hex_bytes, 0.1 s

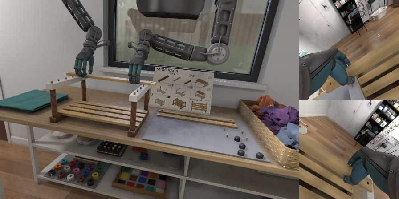R -304 174 878, 0 100 -1, -20 -1 -98, 35, tips 15 22 124, 21 72 125, 4 72 125, -13 72 122. L -60 173 824, 0 100 -1, 22 1 98, 35, tips 15 -22 124, 21 -71 125, 4 -72 125, -13 -72 122. Base. Camera 426, 2 31 95, 100 -8 0

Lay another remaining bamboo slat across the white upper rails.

79F6EC7F6800800800CB380080080080080080080080080080080080086B9177F7800800800CA6800800800800800800800800800800800800800800800
